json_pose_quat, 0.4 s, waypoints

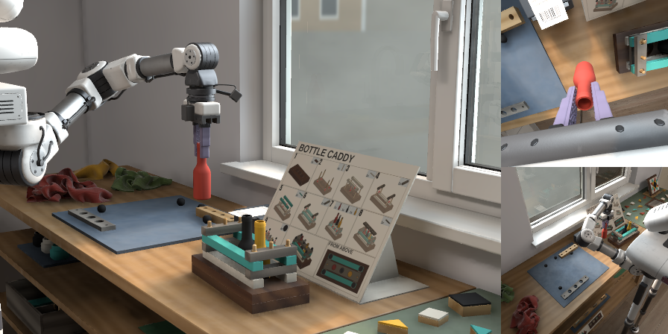R 627 -163 254, -1 0 -100, -11 -99 0, 22. Base. Camera -251 -1673 538, 55 82 -18, 83 -56 0
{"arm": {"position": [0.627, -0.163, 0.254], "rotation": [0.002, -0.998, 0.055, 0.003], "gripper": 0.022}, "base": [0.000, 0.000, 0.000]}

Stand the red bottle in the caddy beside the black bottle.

{"arm": {"position": [0.599, -0.327, 0.273], "rotation": [0.000, -0.998, 0.056, 0.003], "gripper": 0.000}}
